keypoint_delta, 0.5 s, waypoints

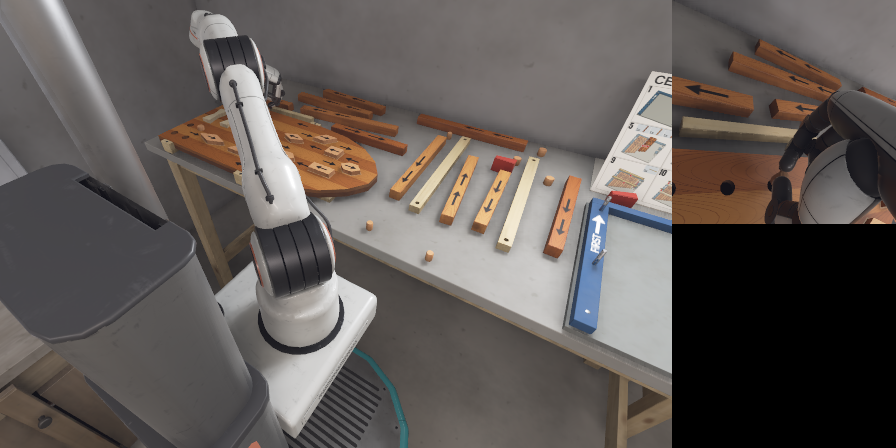R -238 489 1086, 1 100 -1, 90 0 44, 0, tips 25 51 155, 26 81 157, 9 63 89, -14 61 80, -31 60 72. Base. Camera 1409, -1 69 73, 100 1 0

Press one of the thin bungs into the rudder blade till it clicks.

R501500500495500500503500504t501504498i500495497m500500500r500500500l501499500 B500500500
